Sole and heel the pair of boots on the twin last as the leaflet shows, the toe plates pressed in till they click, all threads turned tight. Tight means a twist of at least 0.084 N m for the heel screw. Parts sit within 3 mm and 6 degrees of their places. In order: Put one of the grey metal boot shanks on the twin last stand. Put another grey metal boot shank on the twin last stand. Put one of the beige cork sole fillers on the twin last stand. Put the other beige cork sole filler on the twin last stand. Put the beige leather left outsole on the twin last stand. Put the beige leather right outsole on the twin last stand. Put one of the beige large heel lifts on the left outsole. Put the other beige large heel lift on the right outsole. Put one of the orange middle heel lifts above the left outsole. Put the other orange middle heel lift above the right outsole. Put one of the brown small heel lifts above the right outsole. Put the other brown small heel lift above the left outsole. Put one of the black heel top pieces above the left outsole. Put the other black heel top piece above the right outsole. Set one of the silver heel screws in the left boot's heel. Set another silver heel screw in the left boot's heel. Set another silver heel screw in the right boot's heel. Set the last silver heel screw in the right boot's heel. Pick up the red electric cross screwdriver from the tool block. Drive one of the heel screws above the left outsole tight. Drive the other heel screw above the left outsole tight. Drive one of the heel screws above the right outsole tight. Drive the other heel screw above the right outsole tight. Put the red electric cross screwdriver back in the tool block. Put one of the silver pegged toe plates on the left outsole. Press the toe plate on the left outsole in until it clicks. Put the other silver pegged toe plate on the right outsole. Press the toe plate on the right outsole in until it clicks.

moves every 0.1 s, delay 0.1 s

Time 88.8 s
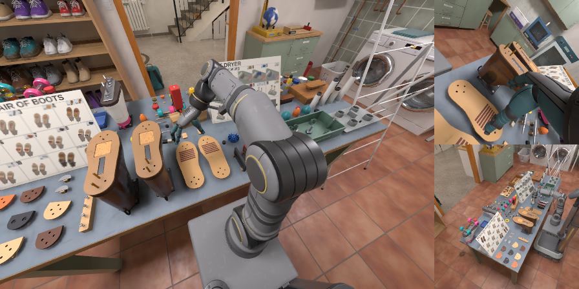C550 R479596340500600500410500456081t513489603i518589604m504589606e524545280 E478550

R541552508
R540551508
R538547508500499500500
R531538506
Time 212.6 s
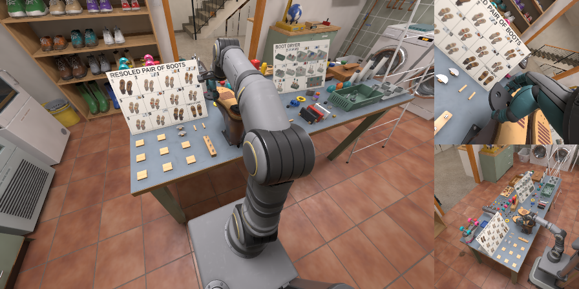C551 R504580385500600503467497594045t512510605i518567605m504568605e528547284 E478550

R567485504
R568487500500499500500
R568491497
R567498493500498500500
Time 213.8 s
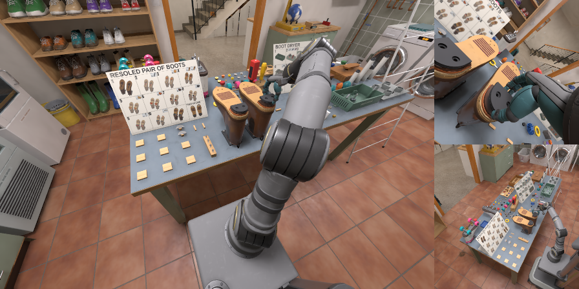C551 R557582380500600502463498593045t513509605i518567605m503568605e535548287 E478550

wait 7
R500501501500499500500
R499503501499498499500
R499504502
R499505501
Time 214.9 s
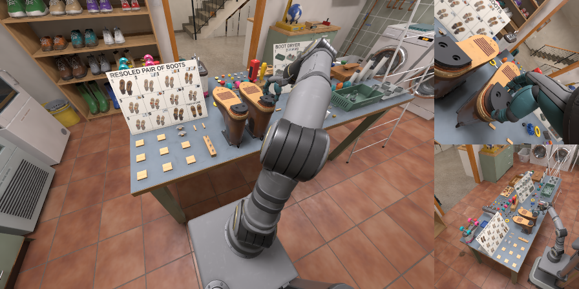C551 R557582380500600502462498593045t513509605i518567605m503568605e535548287 E478550

R500504501t501529493
R500504500
R500503501
hold
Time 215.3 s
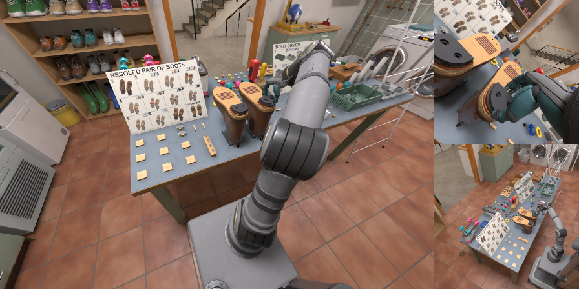C551 R557584380500600502462499592045t513510605i518567605m503568605e535548287 E478550

hold
hold
Rt501522496i500486498m501492499
Rt500508500i500495500m500497500
Rt500499500i500501500m500501500
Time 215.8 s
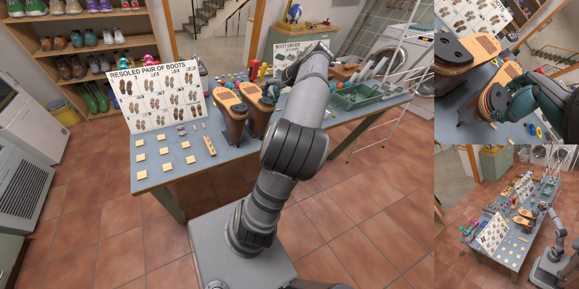C551 R557584380500600502462499592045t513510605i518567605m503568605e535548287 E478550

Rt500499500i500501500
R500499500t500499500i500502500m500502500
R500497500t500498500i500502500m500502500
R500490500t500495500i500506500m500506500
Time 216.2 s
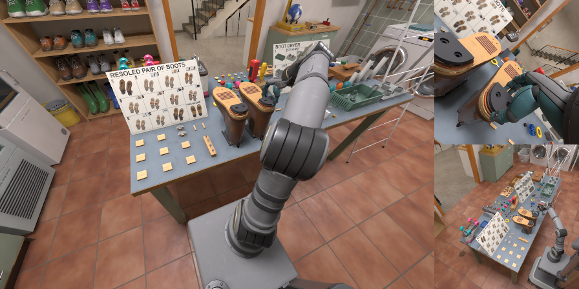C551 R557584380500600502462499592051t512507605i518570605m503570606e535548287 E478550

R500483501t500492500i500509500m500509500
R500479501t500494500i500506500m500506500
R500481501t500497500i500503500m501503500
R500487500
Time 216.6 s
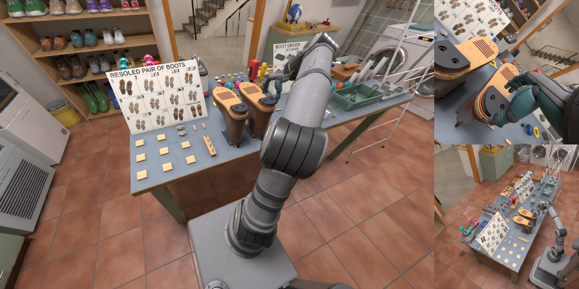C551 R557578380501600502462499592065t512500605i518577605m503577606e535548288 E478550

Rt500501500
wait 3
Rt500499500i500502500m500501500
Rt500496500i501506500m500504500
Rt500492499i502509499m501508500
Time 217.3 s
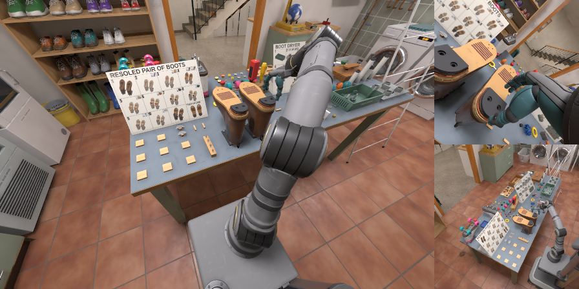C551 R557576380500600502462499592067t512500605i518580606m504578606e536548289 E478550

Rt500490499i502509499m502511500
Ri501506499
hold
hold
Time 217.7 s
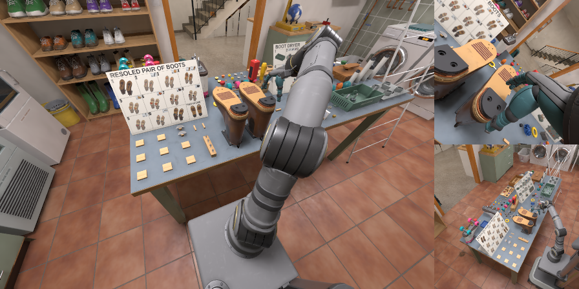C551 R557576380500600502462499592081t512490603i520589604m506589606e536548289 E478550

hold
R489499495500495500500t500507502i500498501m500498500
R476498488500490500500t500513501i500492501m500492499
R460496479501484501500t500515501i500488501m500489500
R452496475500481501500t500511500i500488500m500489500
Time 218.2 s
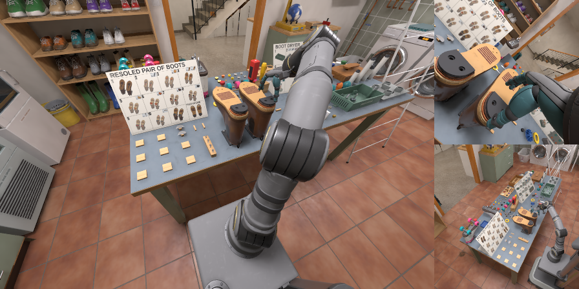C551 R550576376500600502453498588068t512501605i520581606m505582605e534547285 E478550

R448496472500479501500t500510500i500490500m500488500
R447498472500478501500t500512500i500489500m500488500
R447499472500479501500t500513500i500489500m500488500
R448501473500479501500t500511500i500489500m500488500
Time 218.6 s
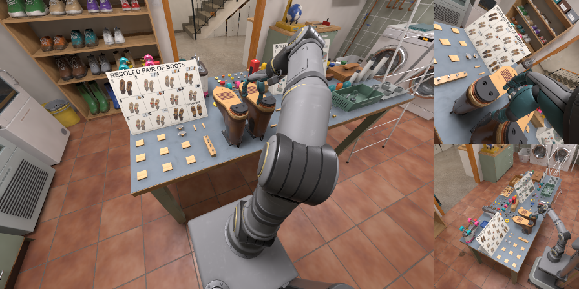C551 R531575366499600503432497573042t512514605i520568606m505568605e531546275 E478550

R454506476500482501500t500509500i500488500m500488500
R462514480500485501500t501504499i500497499m500497499
R472527485499488501500t502521493i499489497m499490496
R477539489499490501500t500502500i500497500m500497500
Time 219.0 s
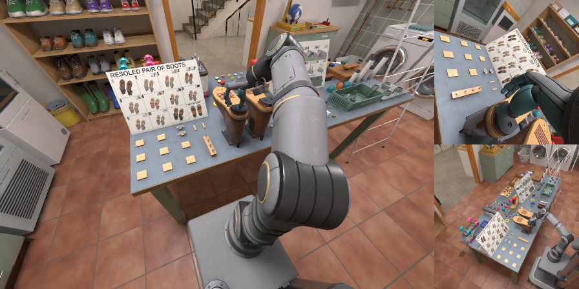C551 R517579358498600503418497558022t513524604i519558605m505559604e530546268 E478550

R480549490500492501500t501514496i499491499m500491498e496501491
R480554490500492500500t499492503i501503501m500502502
R480557490500492500500i501501501m500501501
R481557490500492500500i501503501
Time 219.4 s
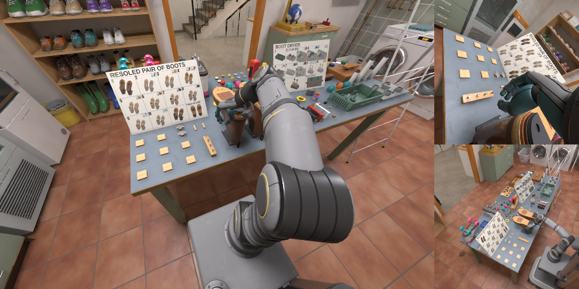C551 R509598355497600502413496549015t513527604i520555605m505555605e529546266 E478550

R481556490500492501500
R483551491500493501500
R486541493500494500500
R490530495500496500500
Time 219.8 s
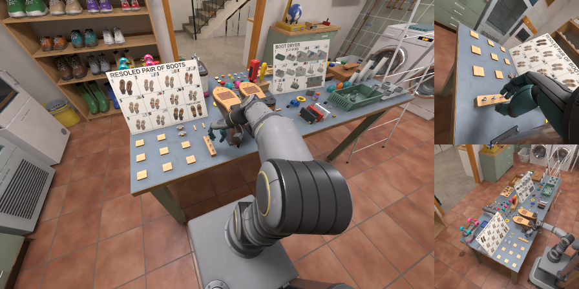C551 R503617351496600502409496541020t512523605i520555605m505556605e530546268 E478550

R494516497
hold
R500501501
hold
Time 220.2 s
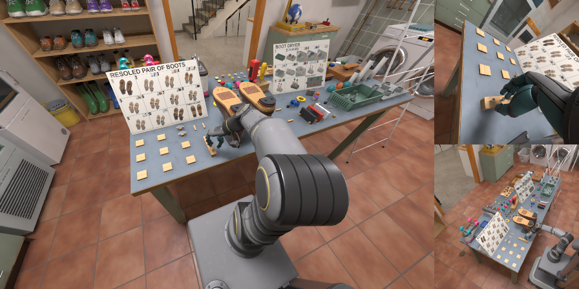C551 R501621350496600502408496539020t512523605i520555605m505556605e530546269 E478550

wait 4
R497509498
R495517497
R495521497
R497518499
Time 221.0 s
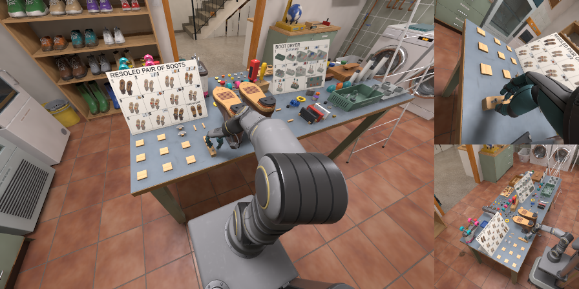C551 R500624350496600502408496539020t512523605i520555605m505556605e530546271 E478550

R499511500
hold
hold
hold
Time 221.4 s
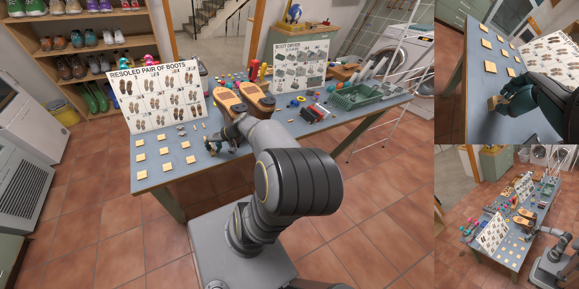C551 R500628349496600502408496539020t512523605i520555605m505556605e530546272 E478550

Rt500504500i500497500m500497500
Rt500507500i500495500m500495500
Ri500494500
Rt500506500i500494500m500495500
Rt500506500i500494500m500495500
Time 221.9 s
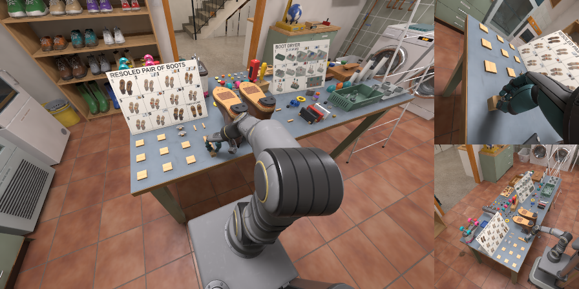C551 R500628349496600502408496539008t513529605i520550606m505551605e530546272 E478550

Rt500506500i500494500m500495500
Rt500506500i500494500m500495500
Rt500504498i499498499m500499499
Rt501505497i499498498m500499498
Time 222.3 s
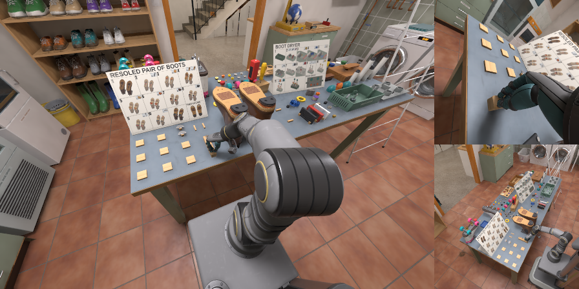C551 R500628349496600502408496539001t513533606i521546607m505547606e530546272 E478550

hold
Rm500498499
Rt500504499
Rt500502500
